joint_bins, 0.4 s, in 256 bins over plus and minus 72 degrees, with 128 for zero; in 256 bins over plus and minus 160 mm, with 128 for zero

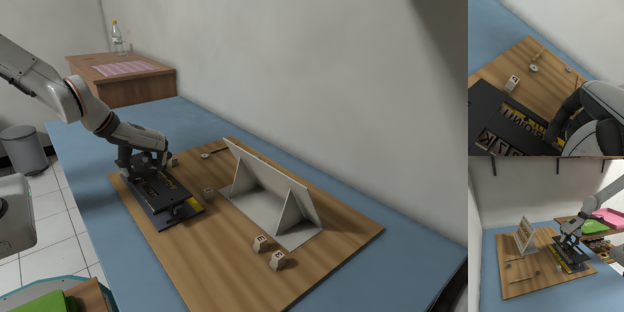R joints 29 -7 139 43 27 -79, 482 -138 70, 1 -1 -100, 100 1 1, 10, tips 24 45 155, 25 87 157, 9 64 89, -15 61 80, -31 60 72. Torso joints 424. Base. Camera 295 -808 511, 51 71 -49, 82 -58 0

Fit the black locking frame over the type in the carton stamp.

128 131 131 143 123 117 0 128 128 128 128 128 128 128 128 128 128 128 128 128 128 128 128 128 128 128
